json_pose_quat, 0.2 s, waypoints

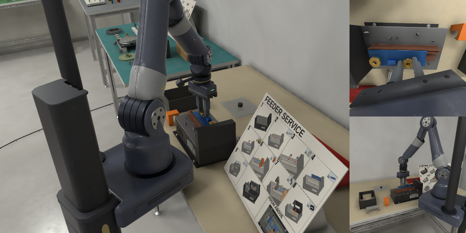R 392 91 974, 0 0 -100, 9 100 0, 27. Base. Camera -449 -792 1629, 54 69 -48, 75 -66 -10
{"arm": {"position": [0.392, 0.091, 0.974], "rotation": [0.001, -0.045, -0.999, 0.000], "gripper": 0.027}, "base": [0.000, 0.000, 0.000]}

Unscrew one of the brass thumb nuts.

{"arm": {"position": [0.392, 0.090, 0.975], "rotation": [0.001, 0.007, -1.000, 0.000], "gripper": 0.000}}
